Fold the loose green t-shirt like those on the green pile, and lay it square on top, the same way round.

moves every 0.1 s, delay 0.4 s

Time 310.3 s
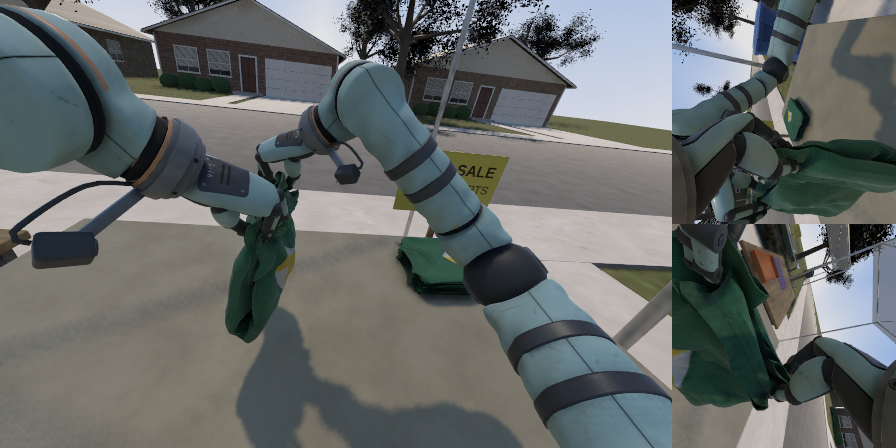C530 R481546346486589543401485499003t512525606i517541605m507542607e564554309 L484547311500585553402511483003t511473605i518458605m503456606e403532249 E481513

R501499499 B486443502
B485439502
B485436502
B485435502
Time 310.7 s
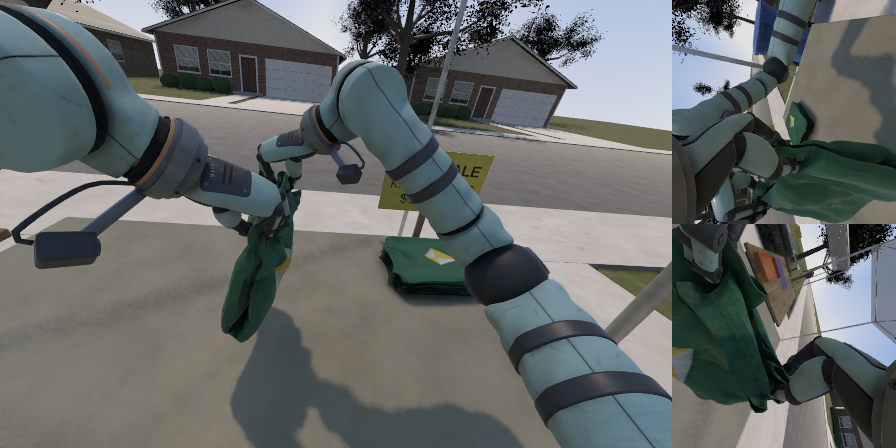C530 R482546346486589544401485499003t512525606i517541605m507542607e564554309 L484547311500585553402510483003t511473605i518458605m503456606e403532249 E481513

B485437503
B486440503
B487444502
B488450501
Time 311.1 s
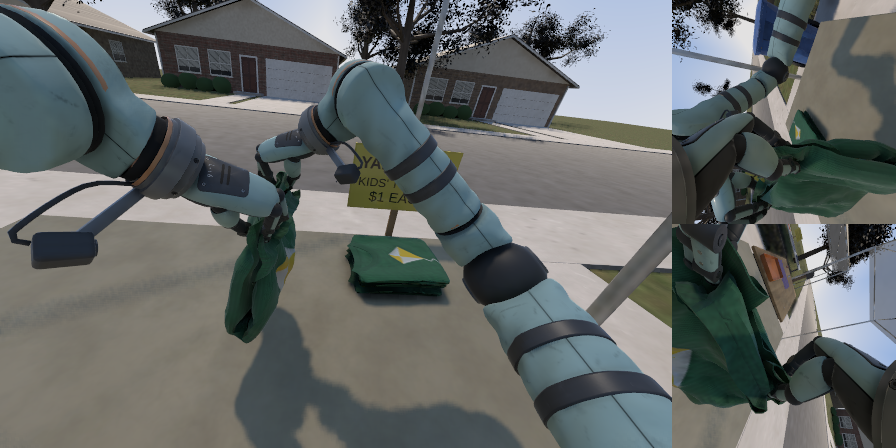C530 R481546345487589544401485499003t512525606i517541605m507542607e563554309 L484547311500585553402510483003t511473605i518458605m503456606e402532249 E481513

B489457501
B491466501
B494475501
B497485501
